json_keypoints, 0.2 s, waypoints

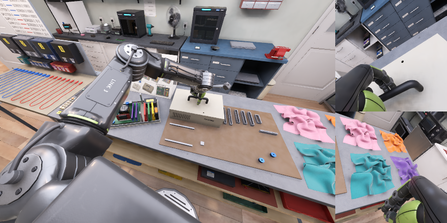R 348 -470 219, 0 0 -100, 82 -57 0, 0, tips 14 43 123, 24 50 125, 6 51 126, -10 41 60, -21 40 55. L 626 111 114, 1 1 -100, -94 -35 -1, 38, tips 15 -20 124, 24 -73 125, 6 -73 125, -10 -40 66, -21 -39 59. Base. Head 28 48. Camera 92 35 571, 59 32 -74, 47 -88 0
{"right": {"points": [348.1, -470.4, 338.7, 339.9, -464.5, 218.7, 356.4, -475.9, 218.7], "thumb": [14.5, 43.0, 123.4], "index": [24.2, 49.8, 125.4], "middle": [5.5, 51.1, 125.6], "ring": [-9.9, 41.3, 60.3], "little": [-21.1, 40.4, 54.6]}, "left": {"points": [625.0, 110.3, 234.1, 598.6, 100.8, 113.9, 652.9, 121.1, 114.3], "thumb": [15.2, -20.2, 124.4], "index": [23.7, -73.0, 125.2], "middle": [6.5, -73.4, 125.1], "ring": [-9.9, -40.3, 66.3], "little": [-20.9, -39.5, 59.3]}, "base": [0.0, 0.0, 0.000], "head": [0.490, 0.837]}

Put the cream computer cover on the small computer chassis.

{"right": {"points": [348.3, -470.5, 338.4, 340.2, -464.7, 218.4, 356.6, -476.1, 218.4], "thumb": [16.3, 45.7, 122.5], "index": [24.0, 49.1, 125.3], "middle": [5.5, 48.6, 124.5], "ring": [-10.0, 41.6, 60.1], "little": [-21.0, 40.8, 54.1]}, "left": {"points": [625.0, 110.3, 234.2, 602.5, 102.3, 114.0, 648.7, 119.6, 114.3], "thumb": [15.2, -25.2, 124.4], "index": [23.7, -69.0, 125.2], "middle": [6.5, -68.4, 125.1], "ring": [-9.8, -40.3, 65.9], "little": [-20.6, -39.5, 58.8]}, "base": [0.0, -0.1, 0.000]}
